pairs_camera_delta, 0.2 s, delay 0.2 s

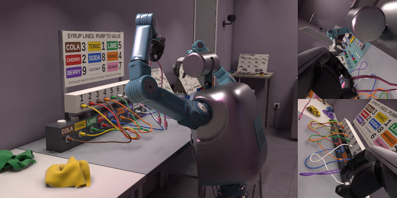R 194 -144 2089, -15 99 6, -87 -11 -48, 25, tips 15 27 124, 24 67 126, 7 67 125. L 29 -166 1508, -12 86 49, -50 37 -78, 0, tips 17 -38 107, 19 -53 109, 6 -45 63. Base. Camera 520, 0 -98 -18

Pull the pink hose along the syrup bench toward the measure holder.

R: grip=-1 thumb thumb_x=+0 thumb_y=+0 thumb_z=+0 index index_x=+0 index_y=+0 index_z=+0 | L: position x=+0 y=+0 z=+0 grip=+1 thumb thumb_x=+2 thumb_y=-10 thumb_z=-6 index index_x=+2 index_y=+9 index_z=-6 middle middle_x=+0 middle_y=+0 middle_z=+0 | base forward=+0 left=+0 turn_left=+0.0
